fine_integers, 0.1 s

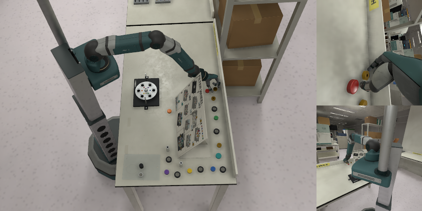R 652 -364 916, 4 -52 -85, 100 7 0, 24, tips 15 19 124, 15 74 125, 7 43 74. Base. Camera -193 -1154 2565, 24 46 -85, 84 -54 -6
65189,-36376,91635,18374,19739,-5146,2413,1475,1950,12399,1469,7412,12532,670,4313,7377,0,0,0

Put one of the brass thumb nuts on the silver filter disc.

65190,-36370,91643,18359,19757,-5110,1754,1475,2450,12399,1469,6912,12532,667,4313,7385,7,0,-2
